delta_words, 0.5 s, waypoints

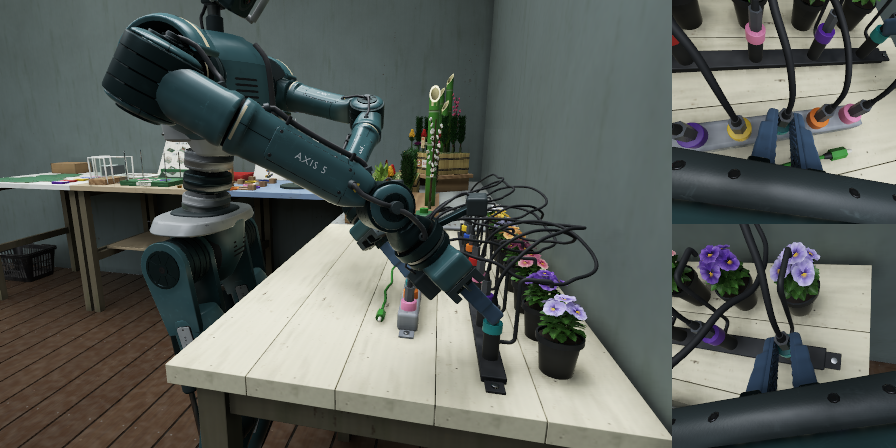R 206 240 522, 70 71 8, 11 1 -99, 14. L 136 253 736, 59 69 -41, -55 -2 -83, 14. Base. Camera 322, 0 22 97, 100 0 0

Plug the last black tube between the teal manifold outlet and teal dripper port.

R left 6 down 25 near 2 tipleft 4 close 14 L down 22 away 2 tipaway 2 tipleft 2 close 14 B500500500
